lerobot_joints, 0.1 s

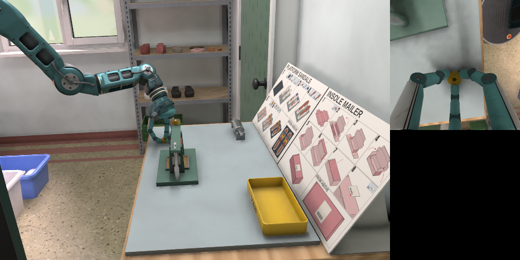R joints -29 27 66 -38 -79 -109, 526 167 927, 0 -1 -100, -76 65 0, 23, tips 0 -21 151, 16 9 151, -17 10 151. Torso joints 835. Base. Camera 650 -986 1413, -1 93 -37, 100 -1 -4
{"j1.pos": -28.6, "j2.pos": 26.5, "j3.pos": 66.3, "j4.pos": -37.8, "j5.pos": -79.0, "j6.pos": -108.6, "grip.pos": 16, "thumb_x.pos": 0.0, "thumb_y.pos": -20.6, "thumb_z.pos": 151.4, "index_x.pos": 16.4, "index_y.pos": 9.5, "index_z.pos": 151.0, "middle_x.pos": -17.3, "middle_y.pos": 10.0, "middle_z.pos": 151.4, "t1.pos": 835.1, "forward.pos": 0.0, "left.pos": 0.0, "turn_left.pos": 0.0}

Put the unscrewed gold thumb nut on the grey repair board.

{"j1.pos": -28.5, "j2.pos": 26.4, "j3.pos": 66.3, "j4.pos": -37.7, "j5.pos": -78.6, "j6.pos": -108.9, "grip.pos": 14, "thumb_x.pos": 0.0, "thumb_y.pos": -21.6, "thumb_z.pos": 151.4, "index_x.pos": 16.4, "index_y.pos": 9.5, "index_z.pos": 151.1, "middle_x.pos": -17.3, "middle_y.pos": 10.0, "middle_z.pos": 151.4, "t1.pos": 834.9, "forward.pos": 0.0, "left.pos": 0.0, "turn_left.pos": 0.0}
